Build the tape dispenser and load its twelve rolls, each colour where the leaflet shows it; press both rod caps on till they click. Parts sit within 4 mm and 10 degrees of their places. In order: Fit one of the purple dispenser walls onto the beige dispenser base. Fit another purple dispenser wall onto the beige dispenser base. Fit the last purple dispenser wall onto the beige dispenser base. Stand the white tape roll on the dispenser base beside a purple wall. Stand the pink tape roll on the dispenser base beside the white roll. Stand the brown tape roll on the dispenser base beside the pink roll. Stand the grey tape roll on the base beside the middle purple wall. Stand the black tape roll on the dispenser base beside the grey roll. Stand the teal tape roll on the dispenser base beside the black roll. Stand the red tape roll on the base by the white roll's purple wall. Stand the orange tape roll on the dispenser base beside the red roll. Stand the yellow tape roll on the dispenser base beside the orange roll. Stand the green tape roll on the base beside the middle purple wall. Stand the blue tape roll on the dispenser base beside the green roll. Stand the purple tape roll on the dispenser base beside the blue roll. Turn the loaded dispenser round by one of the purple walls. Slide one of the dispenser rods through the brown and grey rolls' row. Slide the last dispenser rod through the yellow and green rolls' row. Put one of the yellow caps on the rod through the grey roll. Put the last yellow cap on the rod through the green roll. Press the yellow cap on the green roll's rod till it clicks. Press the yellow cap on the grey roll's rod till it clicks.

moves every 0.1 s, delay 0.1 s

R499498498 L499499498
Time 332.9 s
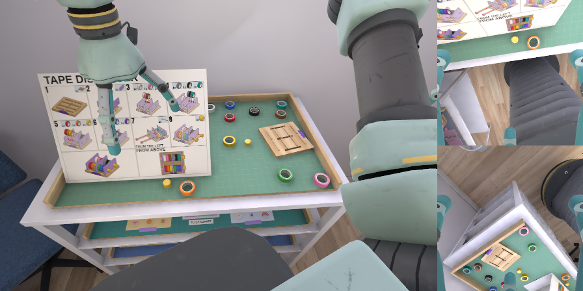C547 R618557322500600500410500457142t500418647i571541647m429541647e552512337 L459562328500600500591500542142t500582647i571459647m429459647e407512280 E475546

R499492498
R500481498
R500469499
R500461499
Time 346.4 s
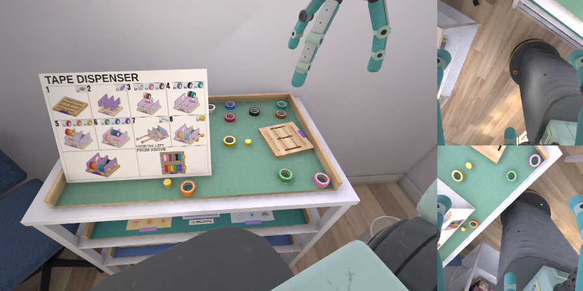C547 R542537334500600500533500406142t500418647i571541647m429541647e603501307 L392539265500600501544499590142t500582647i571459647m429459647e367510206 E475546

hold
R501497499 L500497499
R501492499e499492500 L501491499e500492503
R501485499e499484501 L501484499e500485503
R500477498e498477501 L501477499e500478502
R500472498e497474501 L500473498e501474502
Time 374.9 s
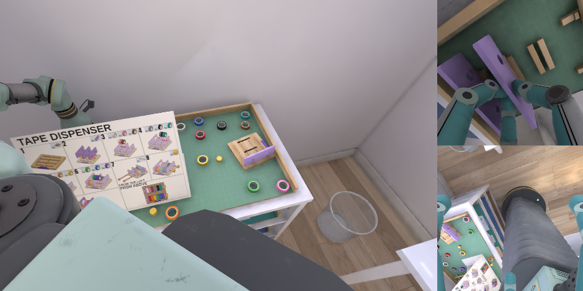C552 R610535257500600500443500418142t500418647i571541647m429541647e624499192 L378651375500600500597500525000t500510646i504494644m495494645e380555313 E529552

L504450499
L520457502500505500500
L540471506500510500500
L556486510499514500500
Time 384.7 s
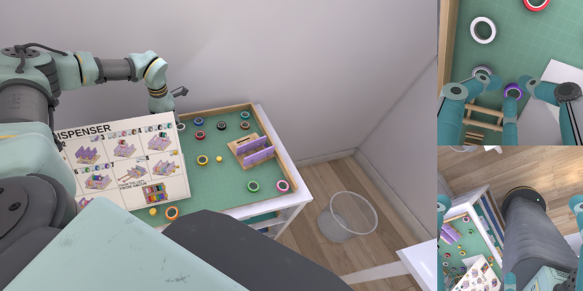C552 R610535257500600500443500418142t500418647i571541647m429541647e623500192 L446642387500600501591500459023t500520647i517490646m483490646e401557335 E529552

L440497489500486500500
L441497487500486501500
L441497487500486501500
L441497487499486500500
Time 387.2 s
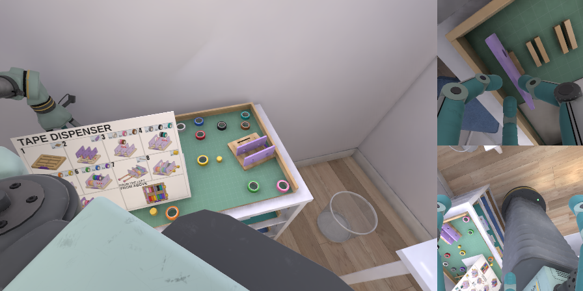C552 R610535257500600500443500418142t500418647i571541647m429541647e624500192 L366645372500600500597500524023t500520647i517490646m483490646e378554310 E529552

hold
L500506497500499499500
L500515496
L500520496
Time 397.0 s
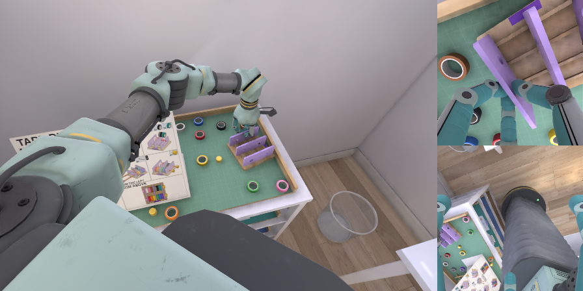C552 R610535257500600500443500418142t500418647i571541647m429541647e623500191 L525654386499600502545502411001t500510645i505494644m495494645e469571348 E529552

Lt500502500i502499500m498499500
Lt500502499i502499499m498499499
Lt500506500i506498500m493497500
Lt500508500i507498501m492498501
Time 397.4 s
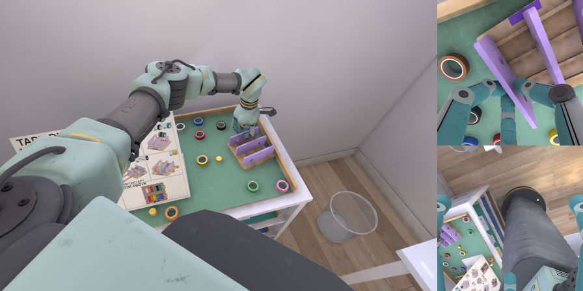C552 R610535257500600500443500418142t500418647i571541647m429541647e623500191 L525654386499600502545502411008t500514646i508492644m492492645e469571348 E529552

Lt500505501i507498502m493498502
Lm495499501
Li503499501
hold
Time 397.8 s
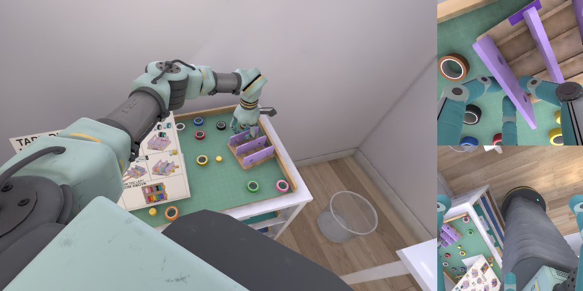C552 R610535257500600500443500418142t500418647i571541647m429541647e623500191 L525654386499600502545502411022t500520646i515490646m484490646e469571348 E529552

hold
L499485499
L496472500i501500500
L482466503501501500500
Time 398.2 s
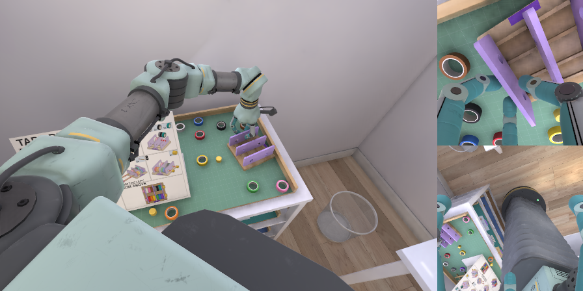C552 R610535257500600500443500418142t500418647i571541647m429541647e623500191 L525649386499600502545502411023t500520647i517490646m483490646e467568349 E529552

L465472506501503500500
L449480509502504501500
L441486511502505501500
L437491512502506501500
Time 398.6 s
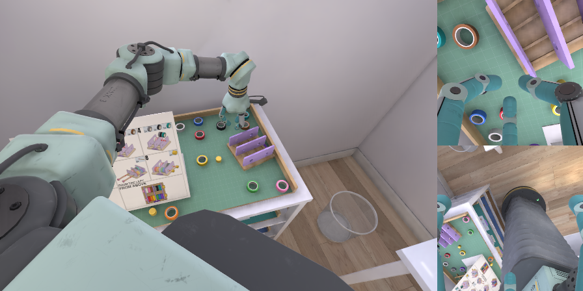C552 R610535257500600500443500418142t500418647i571541647m429541647e623500191 L509641390499600505541505409024t500520647i517490646m483490646e452562351 E529552

L437493513501506500500
L438501512501506501500
L440510512502506501500
L441519511502506501500
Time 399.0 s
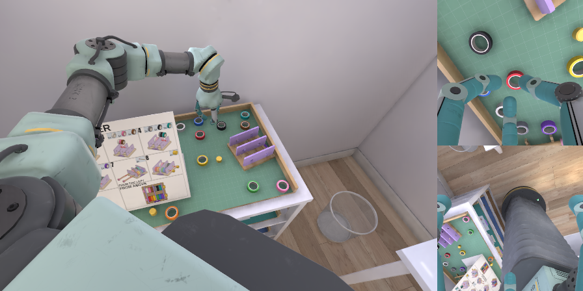C552 R610535257500600500443500418142t500418647i571541647m429541647e623500191 L486641395498600507534507406024t500520647i517490646m483490646e434560349 E529552

L442523512502506501500
L443524511502505501500
L447523510502505501500
L460523507502504501500
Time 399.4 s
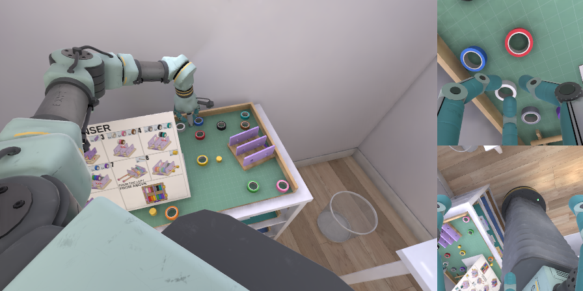C552 R610535257500600500443500418142t500418647i571541647m429541647e623500191 L465651399498600509527510404024t500520647i517490646m483490646e423564345 E529552

L476522504
L490515501
L497506500
hold
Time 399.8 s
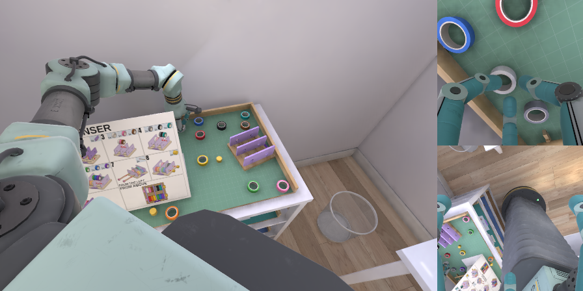C552 R610535257500600500443500418142t500418647i571541647m429541647e623500191 L459657401498599510525511404024t500520647i517490646m483490646e421567344 E529552

hold
hold
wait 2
L501498499
hold
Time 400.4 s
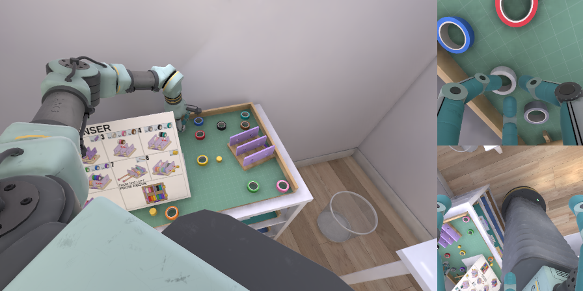C552 R610535257500600500443500418142t500418647i571541647m429541647e623500191 L459657401498599510525511404024t500520647i517490646m483490646e421567344 E529552

hold
hold
Lt500491500i511494500m489494500
Lt500470487i515491500m484491500
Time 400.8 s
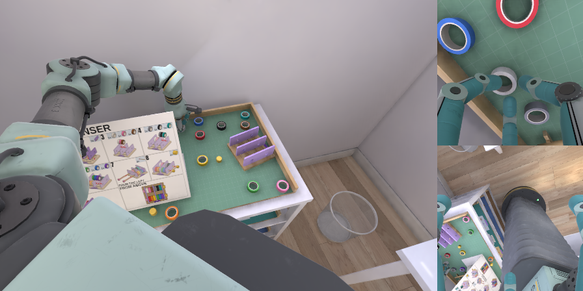C552 R610535257500600500443500418142t500418647i571541647m429541647e623500191 L459657401498599510525511404026t500518647i519489646m481489646e422567344 E529552

Lt500464475
Lt500466466
Lt500479472
Lt500489483m499500500
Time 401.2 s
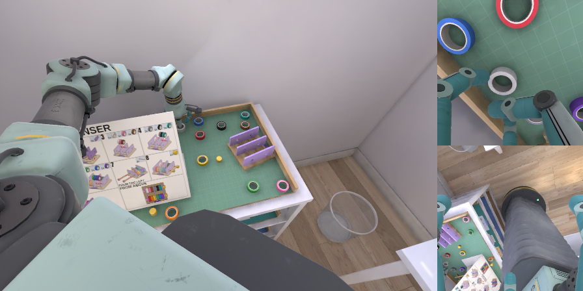C552 R610535257500600500443500418142t500418647i571541647m429541647e623500191 L459657401498599510525511404051t500474613i532481646m468481646e422567344 E529552

Lt500497490
hold
Lt500500496
Lt500501497
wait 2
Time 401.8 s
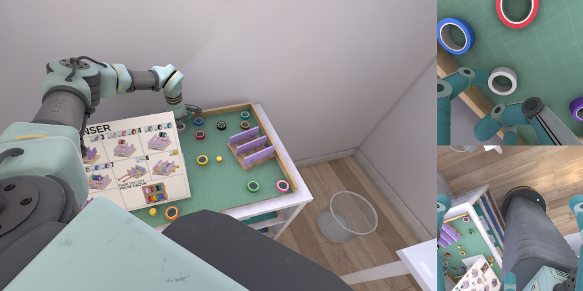C552 R610535257500600500443500418142t500418647i571541647m429541647e623500191 L459657401498599510525511404052t500472600i532481646m467481646e422567344 E529552

hold
L500506498
L500513498t500499501
L500517498
L499515499t500500501
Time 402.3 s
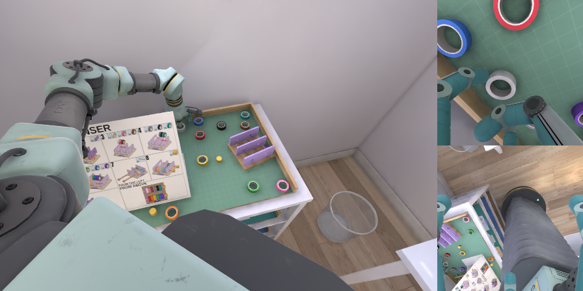C552 R610535257500600500443500418142t500418647i571541647m429541647e623500192 L459661401498599510525511404053t500472601i532481646m467481646e423570344 E529552

L500509499t500500501
hold
hold
hold
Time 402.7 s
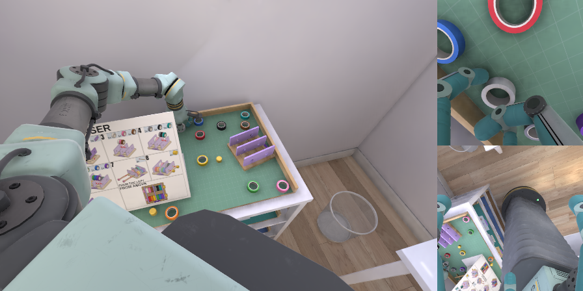C552 R610535257500600500443500418142t500418647i571541647m429541647e623500191 L459664401498599510525511404053t500472602i532481646m467481646e424571344 E529552

L499499499i492505500m508505500
hold
Li494504500
Li496502500m504502500
Li494503500m507502500
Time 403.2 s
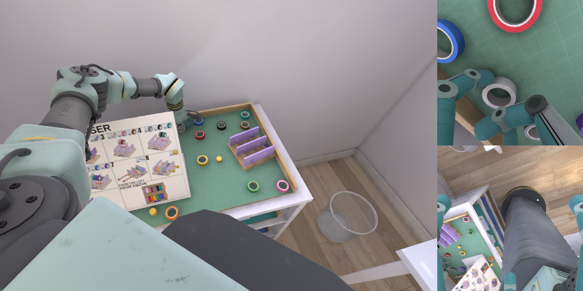C552 R610535257500600500443500418142t500418647i571541647m429541647e623500191 L459664401498599510525511404044t500472602i527485647m473485647e424571344 E529552

Li492503499m509502499
Li490503498m511502498
Li488502497m512502497
Li487500496m513501496
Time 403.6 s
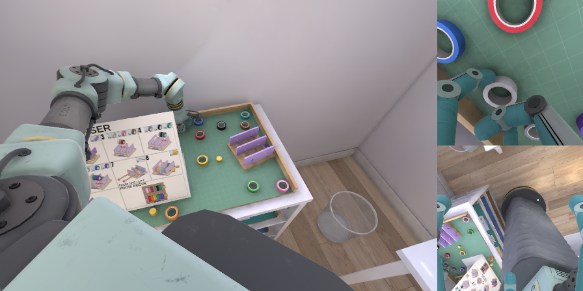C552 R610535257500600500443500418142t500418647i571541647m429541647e623500192 L459664401498599511525511404042t500472602i527487648m474486648e424571344 E529552

hold
hold
hold
L501485498500498500500i498500499m501500499
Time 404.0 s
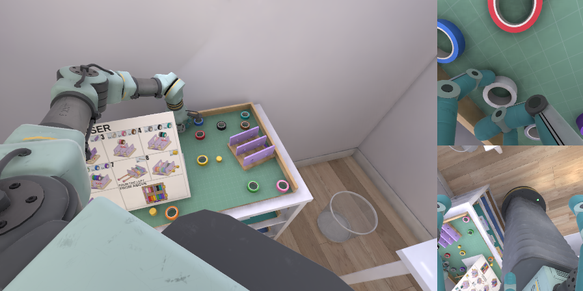C552 R610535257500600500443500418142t500418647i571541647m429541647e623500192 L459664401498599511525511404042t500472602i526486647m474486647e424571344 E529552

L504473497500494500500t500500499i499500499
L511469494500484498500
L517475490499473497500i498500500
L522481488499465496500t500500501
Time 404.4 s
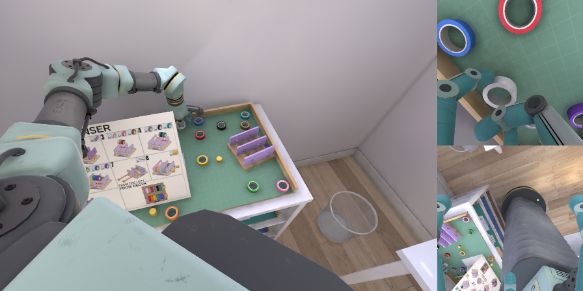C552 R610535257500600500443500418142t500418647i571541647m429541647e623500191 L462656399498599510537510408044t500472601i527486647m473486647e422566344 E529552

L525484487500463497500
L525486487500462497500
L525486487500462497500
L524486487499462496500
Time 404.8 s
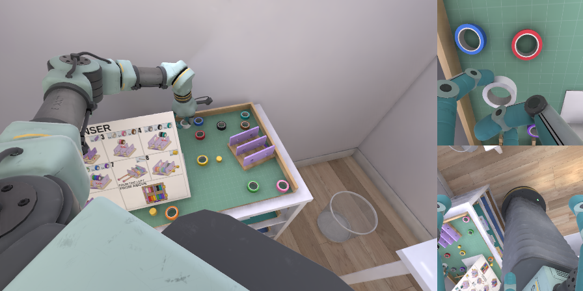C552 R610535257500600500443500418142t500418647i571541647m429541647e623500192 L470651395497600508576508435044t500472603i528485647m473486647e424565345 E529552

L524486487500462496500
L524486487500462497500
L524486487500462497500
L524486487499462497500
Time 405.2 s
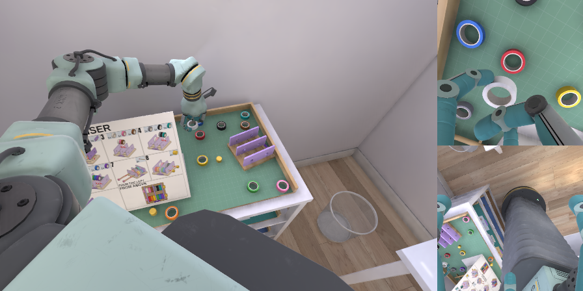C552 R610535257500600500443500418142t500418647i571541647m429541647e623500191 L480646391498600507598504478044t500471602i528485647m473486647e427565347 E529552

L524487487499462497500
L525488487499462498500
L525490487500462498500
L525492487500462498500
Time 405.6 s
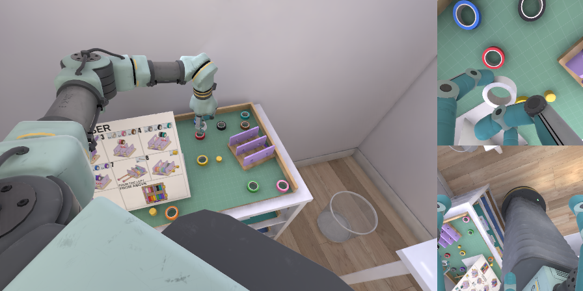C552 R610535257500600500443500418142t500418647i571541647m429541647e623500191 L489641386498600505596500527044t500472603i528485647m473486647e432565348 E529552

L525495486499462498500
L525498486499462498500
L526500486499462498500
L526501486500461498500
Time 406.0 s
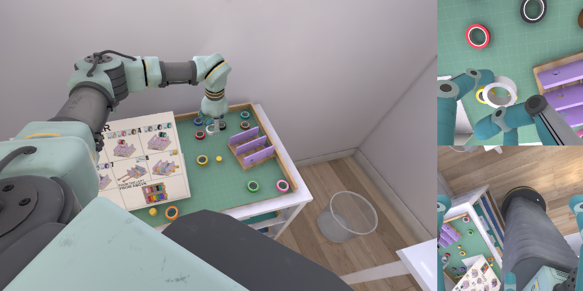C552 R610535257500600500443500418142t500418647i571541647m429541647e623500191 L499640381499600503572499569044t500471602i528485647m473486647e438568349 E529552

L526501487500461498500
L526501486499462499500
L526501486499462499500
L526501486499462499500
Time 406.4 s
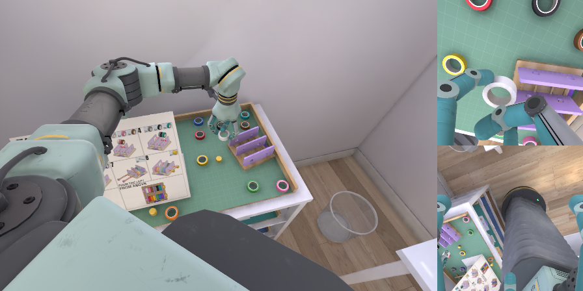C552 R610535257500600500443500418142t500418647i571541647m429541647e623500191 L509641376499600502530498595044t500471602i528485647m473486647e445573349 E529552

L526502487500462499500
L526502486499462499500
L525502487499463499500e525516496
L521507488499469499500e521519494
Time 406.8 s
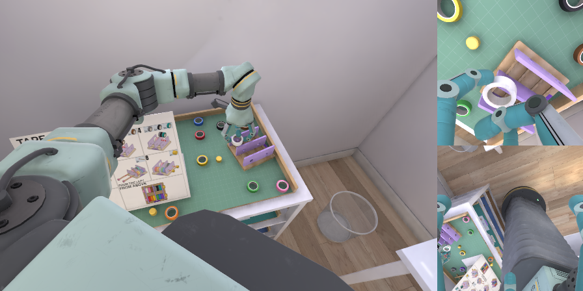C552 R610535257500600500443500418142t500418647i571541647m429541647e623500191 L519642371499600501482499598044t500472603i528485647m473486647e453577348 E529552

L515511491500476499500
L508509495500487500500
L502503498500494500500
hold
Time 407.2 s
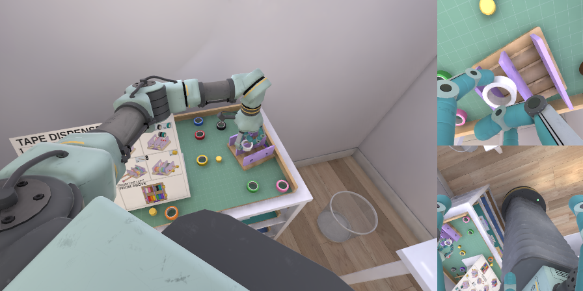C552 R610535257500600500443500418142t500418647i571541647m429541647e623499191 L524645369500600500456500590044t500471602i528485647m473486647e457582346 E529552

hold
hold
L499499499
hold
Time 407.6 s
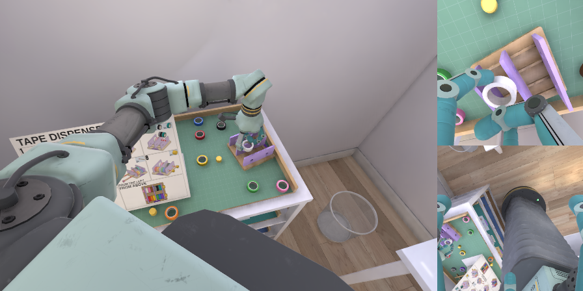C552 R610535257500600500443500418142t500418647i571541647m429541647e623499191 L524646369500600500455500589044t500471602i528485647m473486647e457582346 E529552

hold
L498499500
hold
hold
L499499499
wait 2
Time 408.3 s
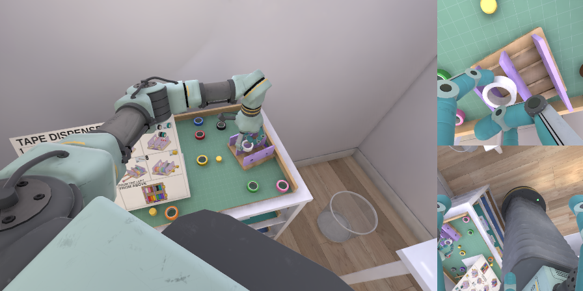C552 R610535257500600500443500418142t500418647i571541647m429541647e623500191 L524646369500600500455500589044t500472603i528485647m473486647e457582346 E529552

Le502494502
Le502485505
Le503478507
Le503475507
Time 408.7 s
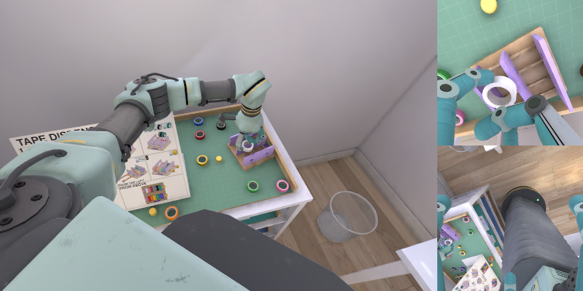C552 R610535257500600500443500418142t500418647i571541647m429541647e623499191 L524646369500600500455500589044t500471602i528485647m473486647e457578348 E529552

Le505474507
Le506474506
Le507474505
Le509473504
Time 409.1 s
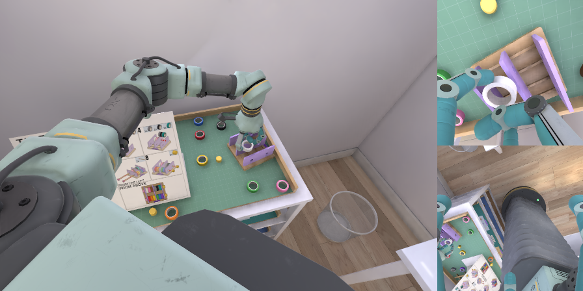C552 R610535257500600500443500418142t500418647i571541647m429541647e623500191 L524646369500600500455500589044t500472602i528485647m473486647e458568350 E529552

Le513472504
Le514473503
Le513472501
L499498499e515474500
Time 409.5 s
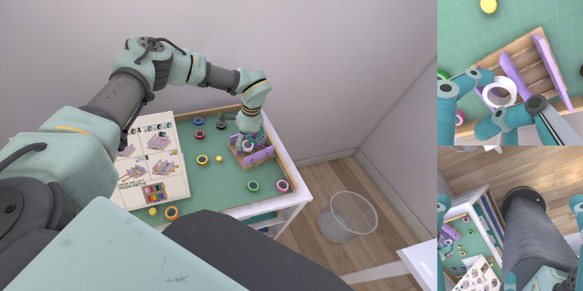C552 R610534257500600500443500418142t500418647i571541647m429541647e623499191 L524645369500600500455500589044t500472603i528485647m473486647e462557351 E529552

Le517473499
Re500500503 Le519476498
Le518479497
hold
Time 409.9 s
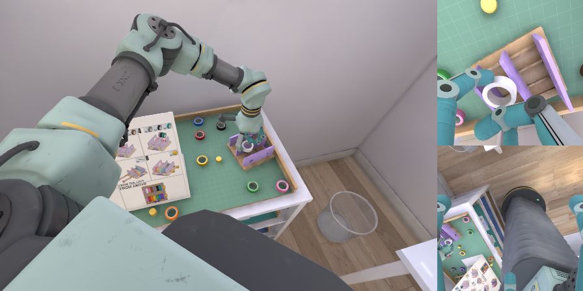C552 R610535257500600500443500418142t500418647i571541647m429541647e623500191 L524646369500600500455500589044t500471602i528485648m473486647e468547351 E529552

hold
hold
hold
L498505500498500499500
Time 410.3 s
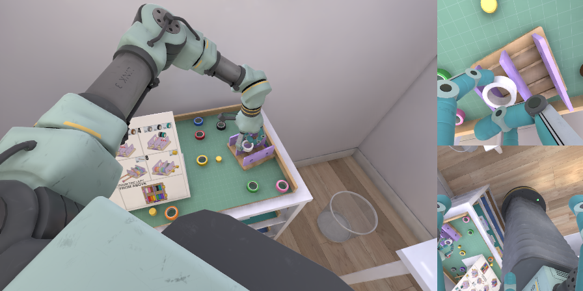C552 R610535257500600500443500418142t500418647i571541647m429541647e623499191 L524646369500600500455500589044t500472603i528485648m473486647e469546351 E529552

L498511500497500498500
L498516500495500497500e495526501
L499516500494500496500
L497517502494500496500
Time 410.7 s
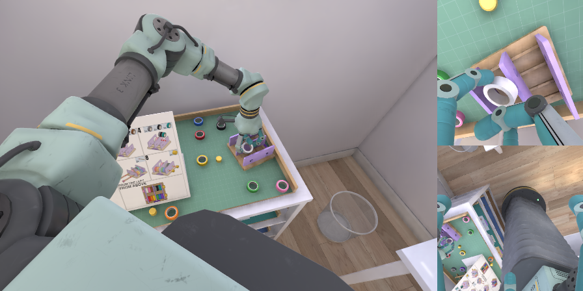C552 R610534257500600500443500418142t500418647i571541647m429541647e622499191 L524650369503600494455507589044t500471602i528485647m473486647e467552351 E529552

L496514503495500497500
L496510505496500498500
L496506505497500499500
L497502503498500499500
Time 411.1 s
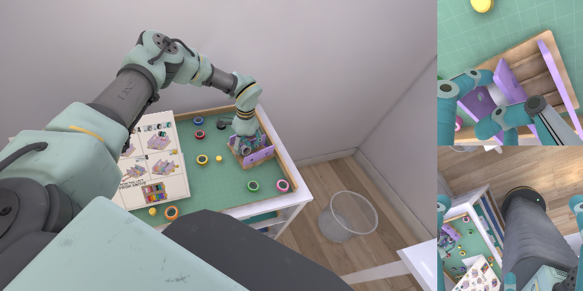C552 R610534257500600500443500418142t500418647i571541647m429541647e622499191 L523655370506599488455513589044t500472603i528485648m473486647e466558351 E529552

hold
L500498496503500501500
L503498491506500503500
L505498487508500504500
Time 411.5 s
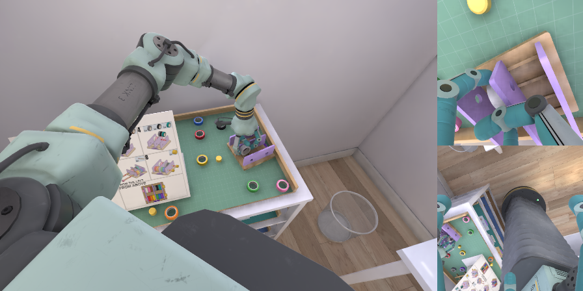C552 R610534257500600500443500418142t500418647i571541647m429541647e623499191 L523655370505599491455510589044t500471602i528485648m473486647e467557351 E529552

L506500486508500504500e509496498
L504503489506500503500e506503498
L503504493e504506498
L500504496e505507499
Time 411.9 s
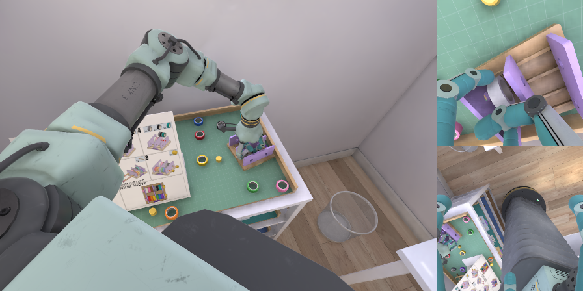C552 R610535257500600500443500418142t500418647i571541647m429541647e623499192 L525657366501600499455502589044t500472602i528485648m473486647e469557350 E529552

L499501498501500500500e501503499
hold
hold
hold
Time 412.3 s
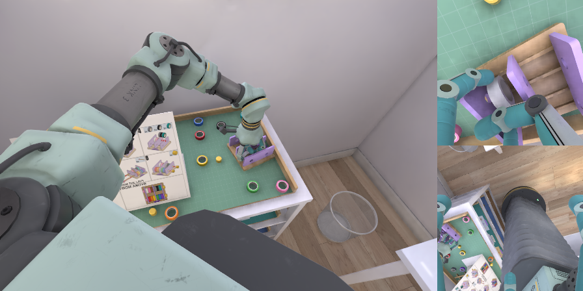C552 R610535257500600500443500418142t500418647i571541647m429541647e623500191 L526658366501600499455501589044t500472603i528485648m473486647e469558350 E529552

Li503498500m497498500
Lt500500499
Lm497498500
Li503498500m497498500
